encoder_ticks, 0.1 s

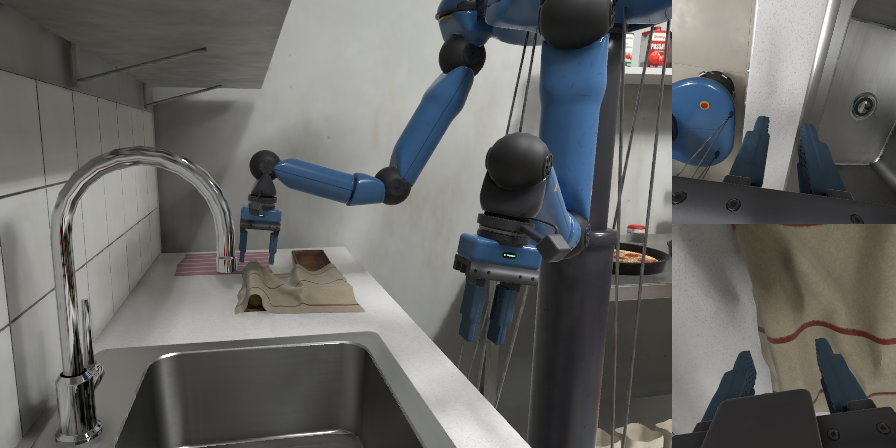R joints -1 23 83 -1 -100 93, 599 -204 85, 11 -1 -99, -99 3 -11, 60. L joints 44 -5 126 7 -113 -132, 335 427 122, 18 2 -98, 98 -3 18, 30. Torso joints 818. Base. Camera 646 1001 370, -20 -97 -17, -98 20 0
2031,2315,2990,2041,914,3108,60,2548,1996,3481,2126,761,543,30,818,0,0,2048

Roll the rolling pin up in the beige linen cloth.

2031,2288,2984,2040,981,3108,54,2547,1997,3480,2125,761,543,30,818,0,0,2048
